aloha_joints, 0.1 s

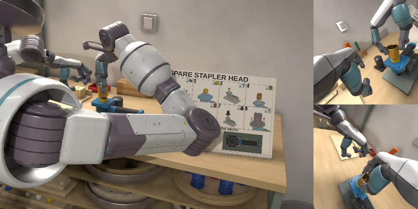R joints 108 27 -53 117 67 -91 32, 662 63 175, -2 1 -100, 70 71 0, 32, tips 22 31 153, 34 82 156, 9 83 155. L joints 97 69 -52 132 57 -61 51, 677 198 133, 22 -22 -95, -93 25 -27, 25, tips 24 -27 133, 25 -89 135, 9 -54 93. Torso joints 288. Base. Camera -325 -712 594, 82 44 -37, 49 -87 6
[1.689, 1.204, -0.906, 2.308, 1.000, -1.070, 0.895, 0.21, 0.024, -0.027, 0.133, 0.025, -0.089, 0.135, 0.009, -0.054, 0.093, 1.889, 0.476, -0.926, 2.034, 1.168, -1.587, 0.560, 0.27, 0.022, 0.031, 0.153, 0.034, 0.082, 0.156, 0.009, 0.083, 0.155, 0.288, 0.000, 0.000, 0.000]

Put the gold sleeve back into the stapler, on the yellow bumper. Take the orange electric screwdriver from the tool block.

[1.690, 1.203, -0.906, 2.308, 1.000, -1.070, 0.895, 0.21, 0.024, -0.026, 0.133, 0.024, -0.089, 0.135, 0.009, -0.054, 0.093, 1.866, 0.484, -0.919, 2.025, 1.197, -1.552, 0.482, 0.14, 0.024, 0.050, 0.148, 0.032, 0.071, 0.153, 0.009, 0.075, 0.152, 0.288, 0.000, 0.000, 0.000]
